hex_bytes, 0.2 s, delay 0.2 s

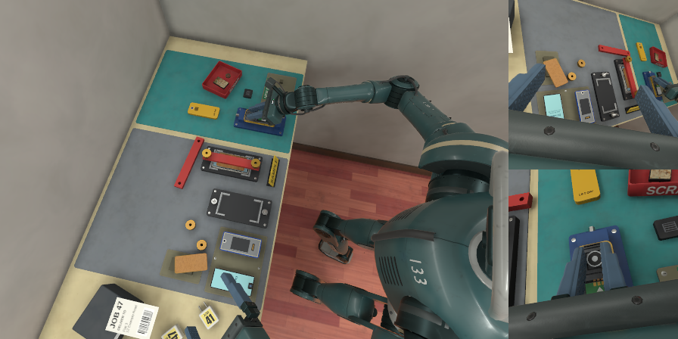R 5 789 508, -76 63 16, 21 0 98, 19. L -71 533 -63, -51 58 63, 54 -36 76, 110. Base. Camera 841, 2 94 35, 100 -2 0

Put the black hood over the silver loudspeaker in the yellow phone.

8138007F2800800800B1D800800800800800800000800800800
